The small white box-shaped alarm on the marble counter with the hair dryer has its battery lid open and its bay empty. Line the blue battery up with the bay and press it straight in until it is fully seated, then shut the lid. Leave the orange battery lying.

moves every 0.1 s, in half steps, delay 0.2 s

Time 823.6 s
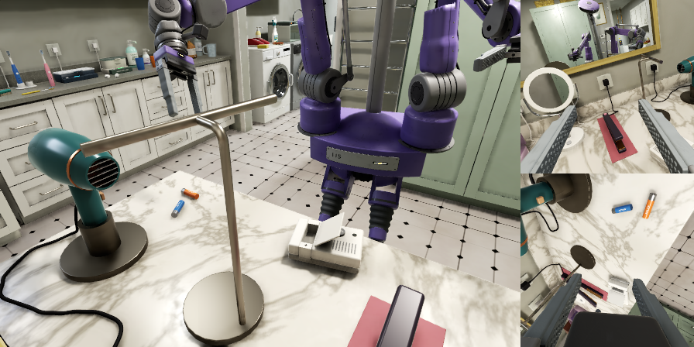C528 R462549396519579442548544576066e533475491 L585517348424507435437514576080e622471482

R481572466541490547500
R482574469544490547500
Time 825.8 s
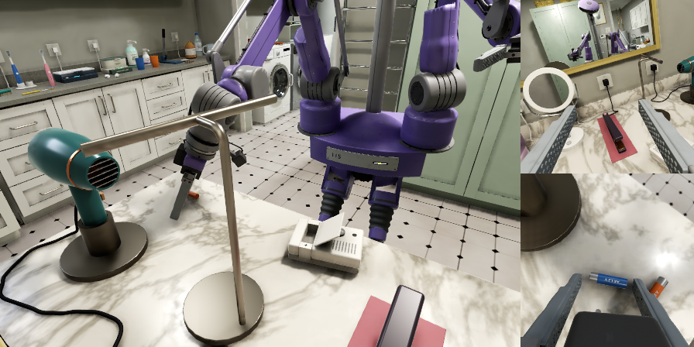C528 R453593384456590501502500600066e525490463 L585517348424507435437514576080e622471482

R500502500500500500471
hold
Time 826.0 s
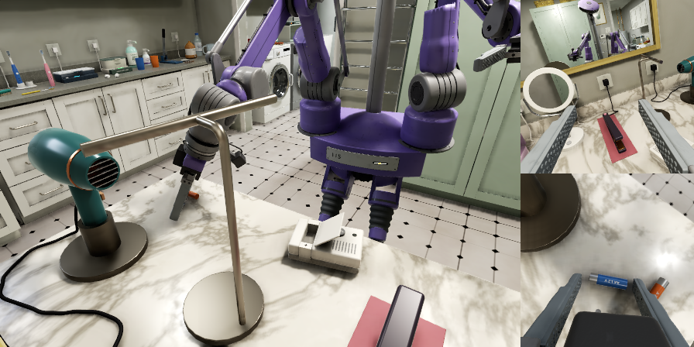C528 R452593384456590501502500600066e525491463 L585517348424507435437514576080e622471482

hold
hold
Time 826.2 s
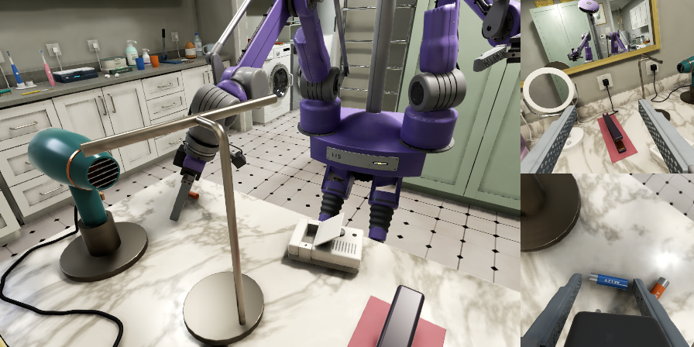C528 R452594384456590501502500600066e525491463 L585517348424507435437514576080e622471482

hold
hold
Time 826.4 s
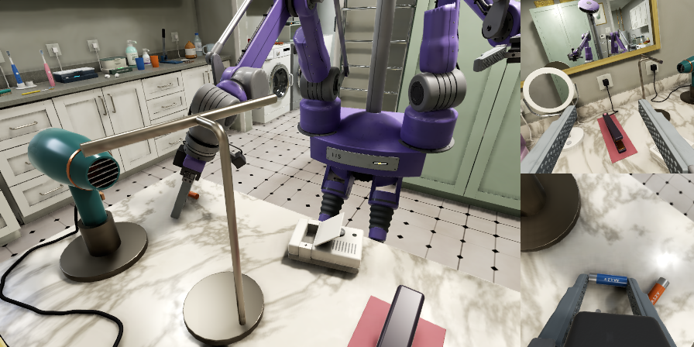C528 R452594384456590501502500600050e525491462 L585517348424507435437514576080e622471482

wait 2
R507486498
R515468494500502500500
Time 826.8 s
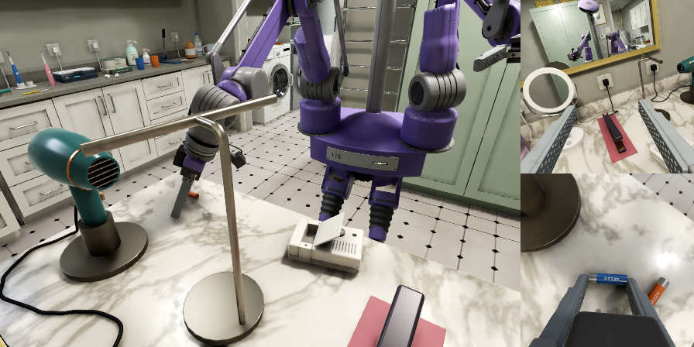C528 R452594384456590501502500600049e525491462 L585517348424507435437514576080e622471482

R527448486500506500500
R541430479500510500500
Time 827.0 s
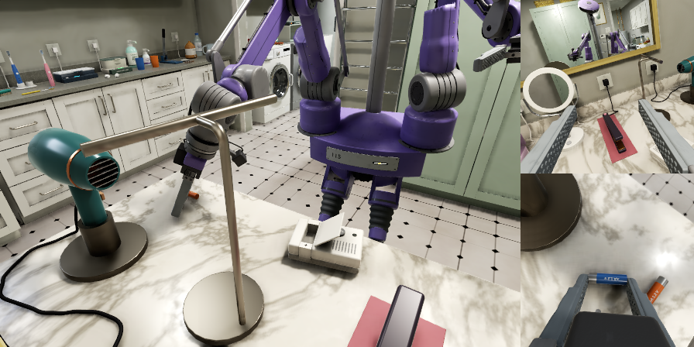C528 R453592383456590501502500600049e525490463 L585517348424507435437514576080e622471482

R557426472500512500500
R571434468500512500500
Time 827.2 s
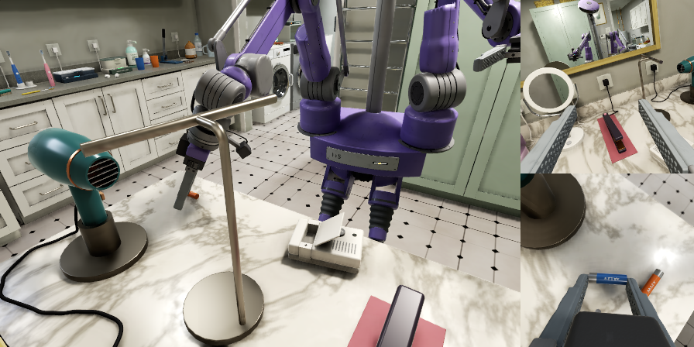C528 R457585382457590502505500600049e527489464 L585517348424507435437514576080e622471482

R582450461500512500500
R588466456500512500500
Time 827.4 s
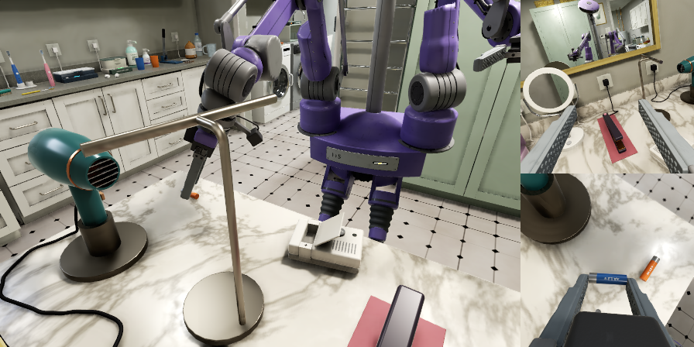C528 R464577378457590504509500600049e530487465 L585517348424507435437514576080e622471482

R595482454500512500500
R596494453500512500500
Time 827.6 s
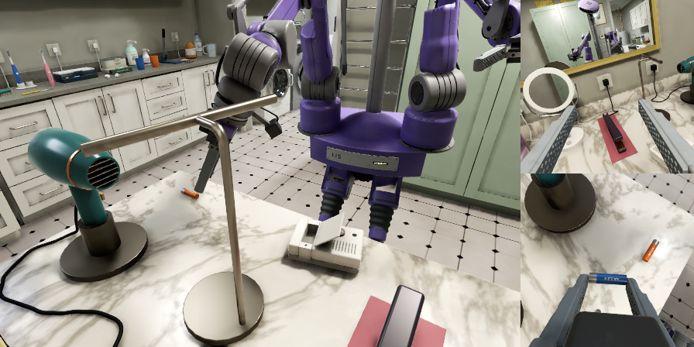C528 R473572374457590506514500599049e532486465 L585517348424507435437514576080e622471482

R596500453500512500500
R595502454500514500500
